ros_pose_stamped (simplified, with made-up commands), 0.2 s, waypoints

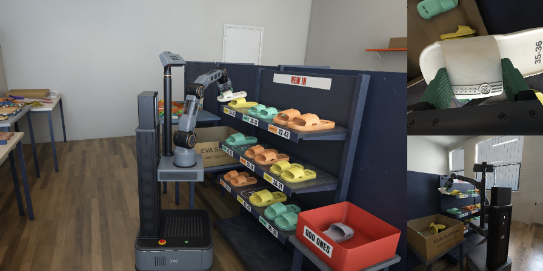R 370 433 1144, 33 46 -82, 92 6 40, 70. Base. Camera 86 -1603 1375, 5 96 -27, 100 -5 3
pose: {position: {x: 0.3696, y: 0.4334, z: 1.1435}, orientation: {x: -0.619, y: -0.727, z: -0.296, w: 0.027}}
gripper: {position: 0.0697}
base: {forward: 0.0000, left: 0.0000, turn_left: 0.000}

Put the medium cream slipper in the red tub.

pose: {position: {x: 0.3840, y: 0.3836, z: 1.1861}, orientation: {x: -0.637, y: -0.702, z: -0.320, w: 0.009}}
gripper: {position: 0.0604}
